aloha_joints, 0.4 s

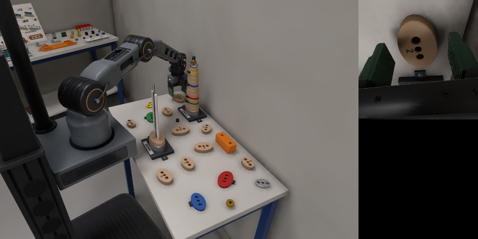R joints -22 71 50 0 58 117, 628 230 44, 0 0 -100, 100 -10 0, 73. Torso joints 476. Base. Camera -155 -781 723, 51 65 -56, 79 -62 0
[-0.384, 1.240, 0.881, 0.002, 1.018, 2.050, 0.77, 0.476, 0.000, 0.000, 0.000]

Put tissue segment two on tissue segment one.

[-0.387, 1.262, 0.876, 0.003, 1.002, 2.050, 0.77, 0.476, 0.000, 0.000, 0.000]
